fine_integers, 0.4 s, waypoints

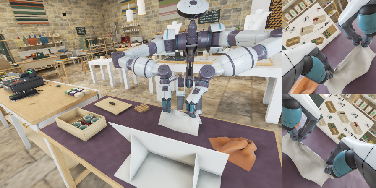R 637 -179 946, 1 0 -100, 100 -3 1, 0, tips 21 48 154, 32 63 155, 7 61 154. L 681 -31 946, 1 -1 -100, -87 50 -1, 0, tips 21 -51 153, 31 -62 154, 7 -63 155. Base. Camera 1463 -105 1421, -88 -26 -39, -24 97 -11
63740,-17944,94590,22513,21808,110,0,2134,4756,15379,3179,6259,15500,656,6101,15409,68139,-3084,94580,-15724,27143,-162,0,2145,-5134,15256,3148,-6159,15420,658,-6321,15475,0,0,0

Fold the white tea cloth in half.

63740,-17962,96880,22543,21851,36,0,2427,7809,14128,2816,4201,14564,650,5277,14909,68129,-3113,96842,-15389,27417,-93,0,2466,-7670,14169,2883,-4588,14688,696,-5326,14955,11,-10,1
